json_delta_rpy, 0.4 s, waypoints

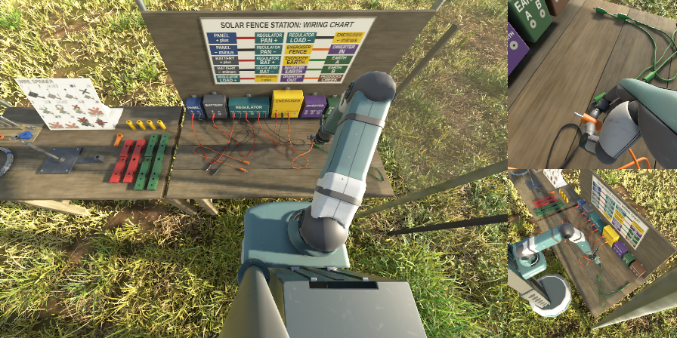R 595 -160 76, 45 47 -76, 0 -85 -53, 1, tips 18 35 106, 19 56 108, 6 45 63. Base. Head 0 64. Camera 3 172 896, 44 0 -90, 0 -100 0

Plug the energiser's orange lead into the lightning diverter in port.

{"arm": {"position": {"x": 9.3, "y": 5.6, "z": -8.8}, "rotation": {"roll": 0.2, "pitch": 0.9, "yaw": 0.8}, "grip": 0.00, "thumb": {"thumb_x": 2.0, "thumb_y": 19.0, "thumb_z": -11.5}, "index": {"index_x": 4.0, "index_y": -18.5, "index_z": -12.5}, "middle": {"middle_x": 0.0, "middle_y": 0.5, "middle_z": -1.5}}, "base": {"forward": 0.2, "left": 0.0, "turn_left": 0.0}}
